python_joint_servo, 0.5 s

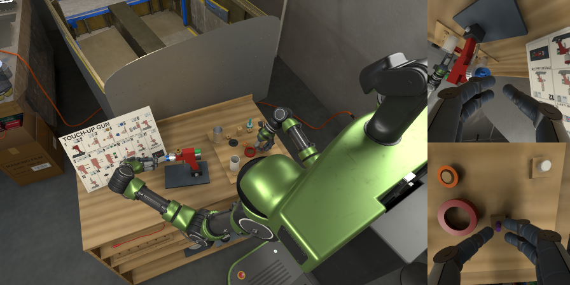R joints 6 5 99 41 -98 102, 502 -195 926, 0 0 -100, -18 -98 0, 14, tips 0 -16 145, 12 15 147, -12 15 146. L joints 32 21 87 44 -75 -155, 633 344 1075, 27 -80 -54, 86 45 -25, 11, tips 0 15 146, 12 -13 146, -12 -13 147. Torso joints 736. Base. Camera -84 457 2066, 52 -32 -79, -53 -85 -1
right.servo_j([0.112, 0.079, 1.727, 0.709, -1.703, 1.774])
right.gripper.move(0.014)
right.move_thumb(0.000, -0.016, 0.145)
right.move_index(0.012, 0.015, 0.147)
right.move_middle(-0.012, 0.015, 0.146)
left.servo_j([0.558, 0.369, 1.526, 0.768, -1.301, -2.700])
left.gripper.move(0.011)
left.move_thumb(0.000, 0.015, 0.146)
left.move_index(0.012, -0.013, 0.146)
left.move_middle(-0.012, -0.013, 0.147)
torso.move(0.736)
base.move(0.000, 0.000, 0.000)

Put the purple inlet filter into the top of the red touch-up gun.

right.servo_j([0.113, 0.073, 1.732, 0.709, -1.702, 1.773])
right.gripper.move(0.004)
right.move_thumb(0.000, -0.012, 0.145)
right.move_index(0.012, 0.010, 0.147)
right.move_middle(-0.012, 0.010, 0.146)
left.move_index(0.012, -0.014, 0.146)
